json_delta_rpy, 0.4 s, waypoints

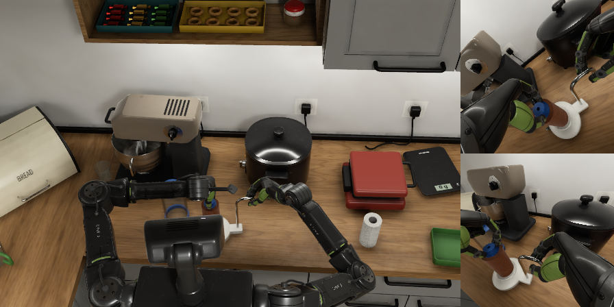R 520 -111 173, -8 64 -76, 99 13 0, 10, tips 15 34 124, 23 59 126, 6 59 125, -10 40 66, -21 39 60. L 504 24 182, 0 -1 -100, -100 -4 0, 26, tips 14 -26 124, 24 -65 125, 6 -69 125, -10 -42 56, -22 -42 51. Camera -603 -194 1637, 67 9 -74, 8 -100 -4

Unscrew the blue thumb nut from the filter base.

{"right": {"position": {"x": 0.3, "y": -0.3, "z": -0.3}, "thumb": {"thumb_x": 0.1, "thumb_y": -0.2, "thumb_z": 0.0}, "index": {"index_x": 0.0, "index_y": 0.6, "index_z": -0.1}, "middle": {"middle_x": 0.0, "middle_y": -0.8, "middle_z": 0.0}, "ring": {"ring_x": 0.0, "ring_y": -0.1, "ring_z": -0.1}, "little": {"little_x": 0.2, "little_y": 0.0, "little_z": 0.0}}, "left": {"position": {"x": -0.5, "y": 0.5, "z": -0.8}, "rotation": {"roll": 0.7, "pitch": 0.2, "yaw": 51.6}, "grip": 0.11, "thumb": {"thumb_x": 2.7, "thumb_y": -19.0, "thumb_z": -5.5}, "index": {"index_x": -2.0, "index_y": 11.3, "index_z": -3.0}, "middle": {"middle_x": -0.1, "middle_y": 11.3, "middle_z": -4.0}, "ring": {"ring_x": -0.2, "ring_y": -0.2, "ring_z": -0.2}, "little": {"little_x": 0.4, "little_y": 0.1, "little_z": 0.1}}}
